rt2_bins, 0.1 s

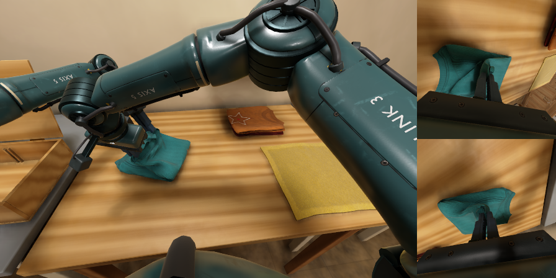R 457 152 870, 38 0 -93, 26 96 11, 5. L 570 124 866, -17 -42 -89, -24 -86 45, 5. Base. Head -8 40. Camera 113 -12 1187, 76 -11 -64, -14 -99 0

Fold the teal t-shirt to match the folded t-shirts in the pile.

0 130 131 125 129 128 127 240 130 131 125 129 128 128 255 128 128 128 128 128
